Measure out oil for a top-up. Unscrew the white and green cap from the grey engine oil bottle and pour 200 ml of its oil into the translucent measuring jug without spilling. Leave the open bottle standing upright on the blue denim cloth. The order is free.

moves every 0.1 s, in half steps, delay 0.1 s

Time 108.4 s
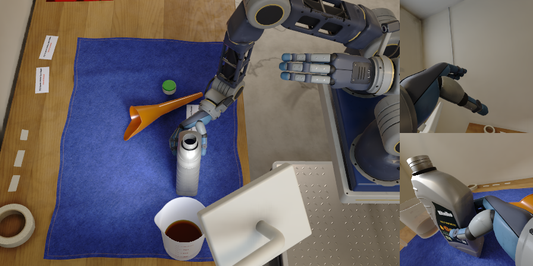C557 R508787417501541409400497497060t514506604i517579606m502577605r489577602e548692461 L550657383416539539555564554080t513511603i518412605m504410605r489410602e680655404

Rt500477497i501510497m501512500r501510500
Rt499486498i501509497r501507500
Rt499498500i501508497r501504500
hold
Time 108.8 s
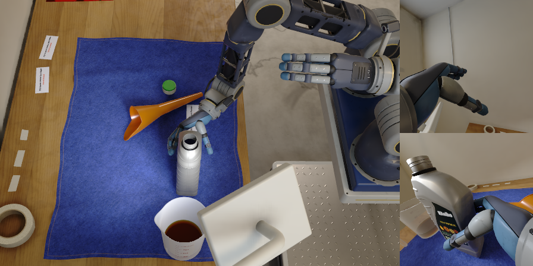C557 R508787417502541409400497497081t513486602i518589604m503590605r490588602e548692461 L550657383416539539555564554080t513511603i518412605m504410605r489410602e680655404

R502498502i500501500
R502492514t500502501i500497501
R501484531
R500474547
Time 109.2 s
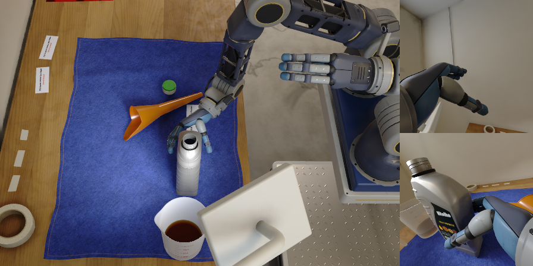C557 R508786419502541409400497497081t513489603i518590604m503590605r490590602e548692462 L550657383417539539555564554080t513511603i518412605m504410605r489410602e679655404

R500466561
R501452569e520460536
R500438573e529450535
R501426571e537442536
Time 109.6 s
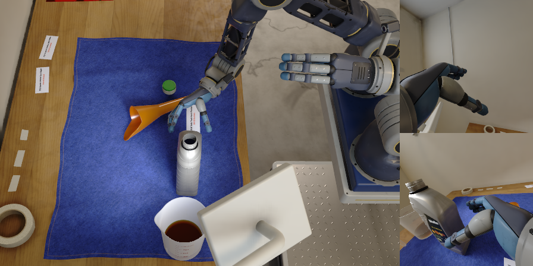C557 R508778432501541409400497497081t513490603i518589604m503590605r490590602e551686469 L550657383417539539555564554080t513511603i518412605m504410605r489410602e680655403

R499422567e541440533
R499434553
R502454537
R503476519
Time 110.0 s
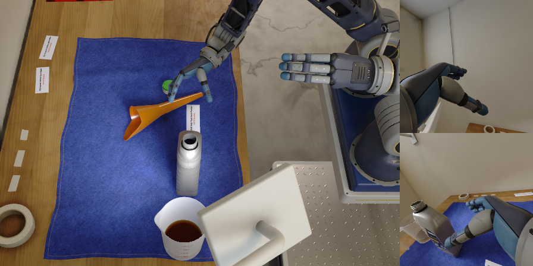C557 R508763445501541409400497497081t513490603i518589604m503590605r490590602e559674476 L550657383417539539555564554080t513511603i518412605m504410605r489410602e679655403

hold
R502496500
hold
hold
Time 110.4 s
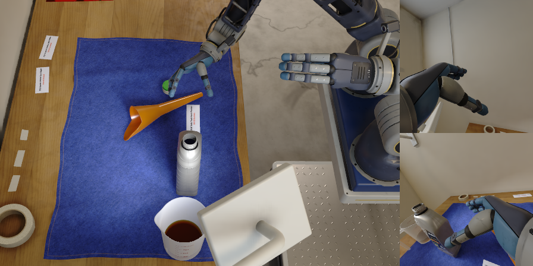C557 R508762447501541409400497497081t513490603i518589604m503590605r490590602e561672477 L550657383417539539555564554080t513511603i518412605m504410605r489410602e679655403

hold
hold
hold
hold
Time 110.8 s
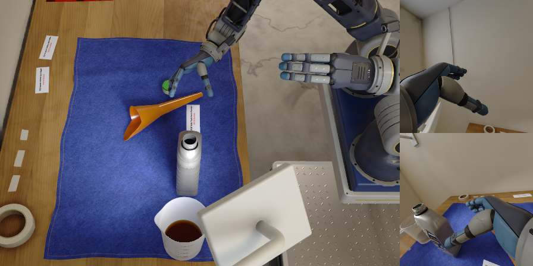C557 R508762447501541409400497497081t513490603i518589604m503590605r490590602e561672477 L550657383417539539555564554080t513511603i518412605m504410605r489410602e679655403

hold
hold
hold
hold
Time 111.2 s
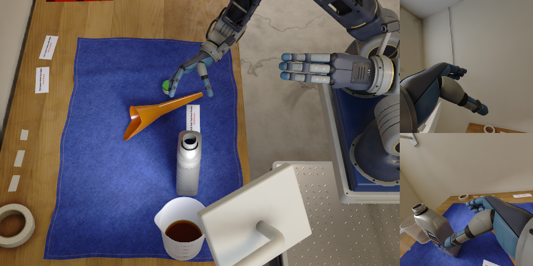C557 R508762447501541409400497497081t513490603i518589604m503590605r490590602e561672477 L550657383417539539555564554080t513511603i518412605m504410605r489410602e679655403

hold
hold
hold
hold
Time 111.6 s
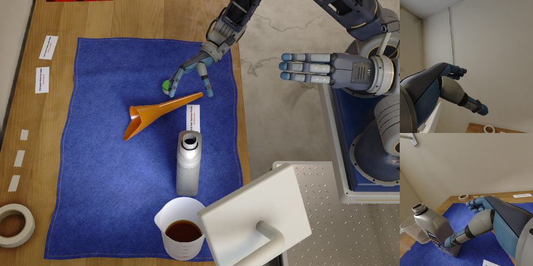C557 R508762447501541409400497497081t513490603i518589604m503590605r490590602e561672477 L550657383417539539555564554080t513511603i518412605m504410605r489410602e679655403

done
